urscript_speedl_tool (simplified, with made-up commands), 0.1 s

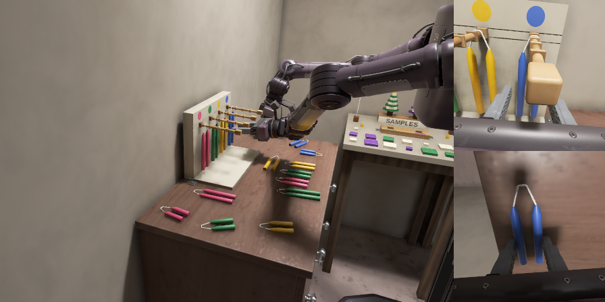R 169 475 1332, -26 96 9, -29 1 -96, 39. L 55 396 1130, -92 14 37, 37 0 93, 53. Base. Camera 501, 1 40 92, 100 -3 0

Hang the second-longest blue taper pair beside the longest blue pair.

right: speedl(in_tool([-0.001, 0.053, -0.049, 0.16, -0.51, -1.17]), a=5)
right: rq_move(254)
left: speedl(in_tool([-0.034, -0.005, -0.251, -0.01, -0.04, 0.01]), a=5)
left: rq_move(132)
set_base([0.000, 0.000, 0.00])
